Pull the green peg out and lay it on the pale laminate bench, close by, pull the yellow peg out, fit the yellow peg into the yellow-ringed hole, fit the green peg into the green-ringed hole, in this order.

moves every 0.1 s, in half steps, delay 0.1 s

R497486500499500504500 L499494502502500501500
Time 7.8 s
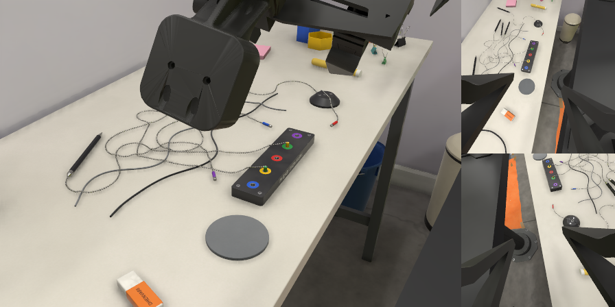C531 R581554457465575444413496549066 L513532337516577562590514459066

L499500514500506507500
L498508533497516515500
L497520552492526524500
L495526568489534532500
L495530575489538536500
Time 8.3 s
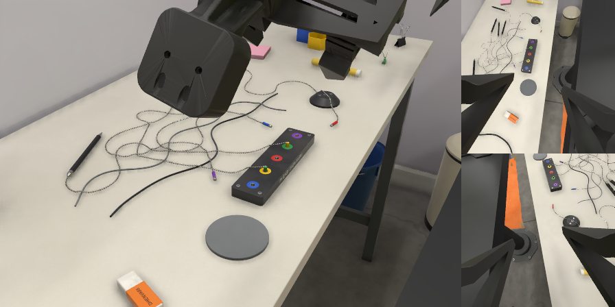C531 R581554457465575444413495549066 L513534340516579559587518453066

L495534578490540537500
L495536578490540537500
L495538578489540539500
L495540578489540539500
L495540575489542539500
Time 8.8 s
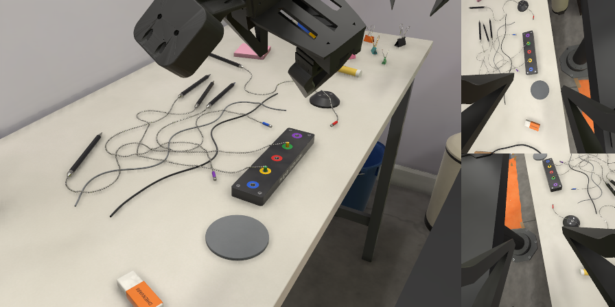C531 R581554457465575444413495549066 L513544354510587547564531429066

L496542574490542537500
L494542573490540537500
L496542571490540537500
L497542569489540539460
L496540566489542539460
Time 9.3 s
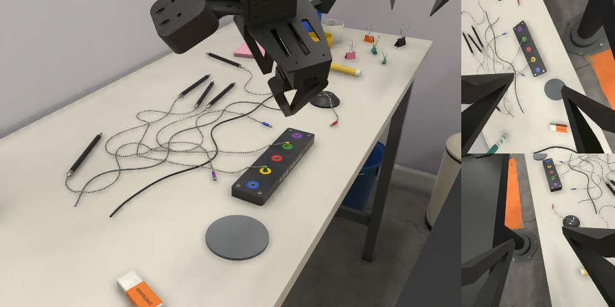C531 R581554457465575444413495549066 L512553366502592538538535414066

L498540565490542537464
L497540562490542537500
L497540559490540537500
L499538556490540537500
L499538553490542537500
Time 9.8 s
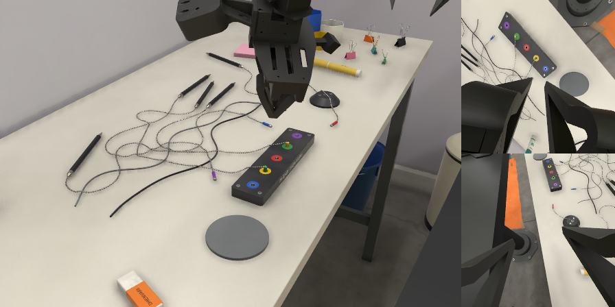C531 R581554457465575444413495549066 L512563376489595531505531405018

L499538549490542537500
L499538546490542537500
L497536542490542537500
L497534538490540537500
L498532533490540535500
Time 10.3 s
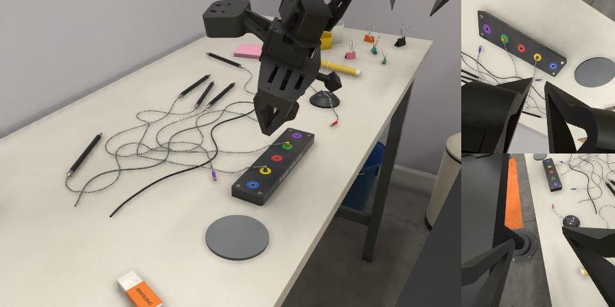C531 R581554457465575444413495549066 L512573384473592527470518406018

L499532529490540535500
L499532519489536532500
L499528512490532527500
L501520506493524520500
L502512504
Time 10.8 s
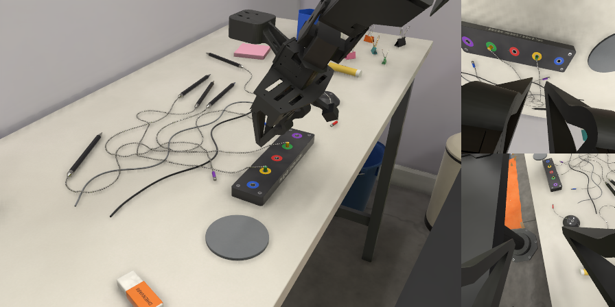C531 R581554457465575444413495549066 L511579388460587528447503415018

hold
L502500501500504503500
hold
L502498501
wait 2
L506516505503500500500
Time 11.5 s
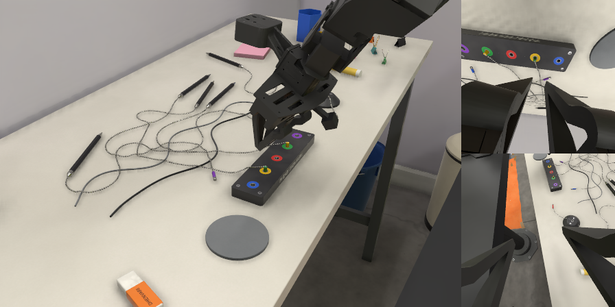C531 R581554457465575444413495549066 L511580388458586529443500418018

L510532507503498500500
L513548509506498499500
L515554511506498499500
L511548508506498499500
L510540507
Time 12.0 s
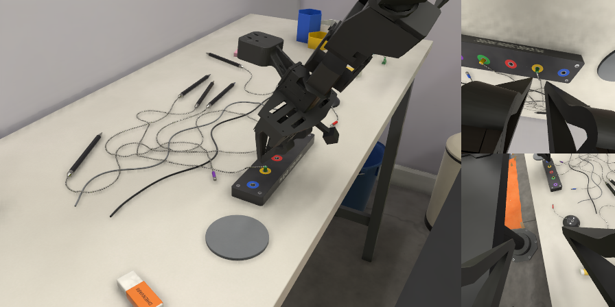C531 R581554457465575444413495549066 L513586389458586530445502416018

L506524505503500500500
hold
hold
hold
L503500500
hold
